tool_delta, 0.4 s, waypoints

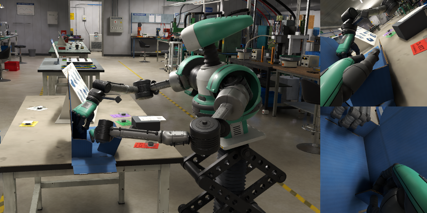R -316 455 1589, -22 97 2, -39 -7 -92, 0, tips 17 37 105, 20 51 108, 7 46 60, -10 43 56, -22 42 50. L -192 468 1430, -5 88 47, 23 47 -85, 0, tips 64 -96 79, 23 -80 105, 5 -84 111, -13 -79 106, -31 -68 91. Base. Camera 494, 1 20 98, 100 -3 0

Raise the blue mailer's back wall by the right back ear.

R502498518502503500500t503519487i504481485m500499502r500500500l500500501 L469502516499509495500t501500500i500500500m500500500r500500500l500500500 B500500501
